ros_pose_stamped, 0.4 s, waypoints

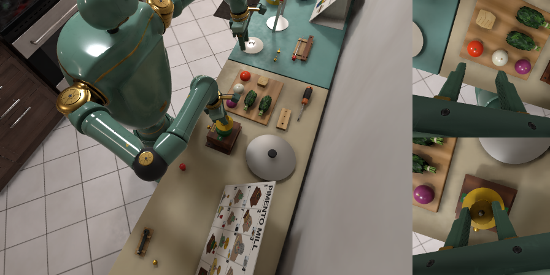R 448 14 172, 29 17 -94, 51 -86 0, 33. L 390 353 238, 23 3 -97, 14 -99 0, 46. Base. Camera 619 -411 940, -23 37 -90, 90 44 -5
right_pose: {position: {x: 0.4478, y: 0.0141, z: 0.1716}, orientation: {x: -0.950, y: -0.263, z: -0.164, w: 0.044}}
right_gripper: {position: 0.0327}
left_pose: {position: {x: 0.3905, y: 0.3531, z: 0.2382}, orientation: {x: -0.991, y: -0.070, z: -0.118, w: 0.008}}
left_gripper: {position: 0.0459}
base: {forward: 0.0000, left: 0.0000, turn_left: 0.000}

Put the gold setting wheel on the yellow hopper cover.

right_pose: {position: {x: 0.4478, y: 0.0136, z: 0.1558}, orientation: {x: -0.950, y: -0.262, z: -0.164, w: 0.044}}
right_gripper: {position: 0.0229}
left_pose: {position: {x: 0.3906, y: 0.3530, z: 0.2381}, orientation: {x: -0.991, y: -0.070, z: -0.118, w: 0.008}}
base: {forward: 0.0000, left: -0.0001, turn_left: 0.000}
